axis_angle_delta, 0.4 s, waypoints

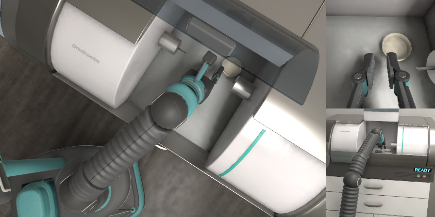R 585 292 1078, 63 44 -64, 66 -73 15, 17. Camera 403 107 1905, 3 13 -99, 98 -21 1

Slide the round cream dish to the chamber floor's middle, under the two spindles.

position: 2.4 1.5 -0.8; rotation: -0.04 -1.00 -0.01 3.2
